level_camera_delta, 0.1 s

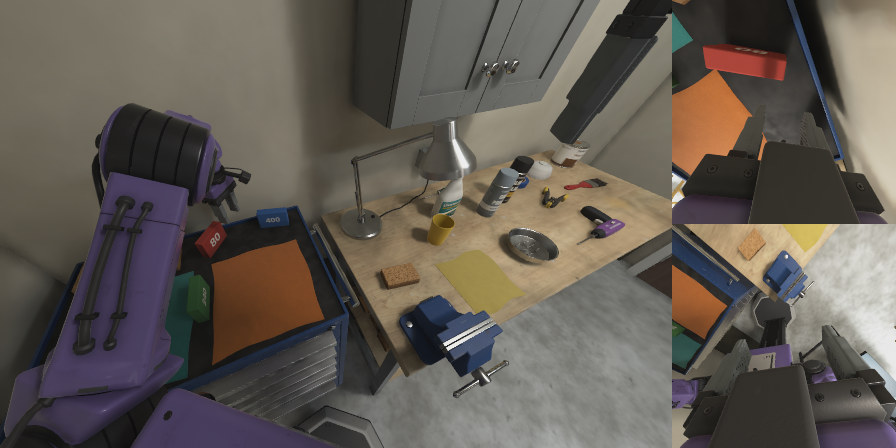R 262 80 193, 0 100 0, 97 0 -26, 94. L -327 462 507, 0 100 0, 22 0 98, 46. Base. Head 15 45. Camera 1524, 0 71 71, 100 0 0

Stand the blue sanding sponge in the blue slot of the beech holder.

R500500500500500500500 L565504531500476500500 B500500500 E499500
